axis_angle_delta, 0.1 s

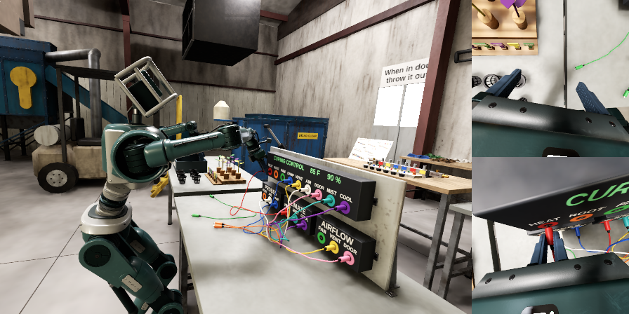R 635 -13 222, 52 0 -85, -2 -100 -1, 13. L 395 386 224, 36 -9 -93, -25 -97 0, 110. Base. Camera 77 -1038 469, 35 92 -16, 94 -35 5

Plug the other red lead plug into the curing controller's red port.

right position: 1.1 0.0 -0.1; rotation: 0.18 -0.97 0.19 0.3; gripper: 0.0
left position: 0.1 0.0 0.0
base: 0.0 0.0 0.0
